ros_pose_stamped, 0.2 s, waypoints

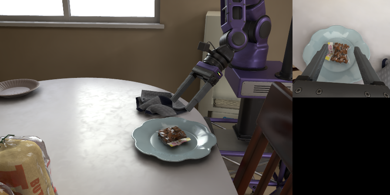R 306 397 120, 61 42 -67, 57 -82 0, 62. Camera 348 1127 438, 8 -92 -38, -100 -9 0
pose: {position: {x: 0.3063, y: 0.3966, z: 0.1200}, orientation: {x: -0.872, y: -0.270, z: -0.388, w: 0.123}}
gripper: {position: 0.0620}

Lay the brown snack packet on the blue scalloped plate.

finished: true
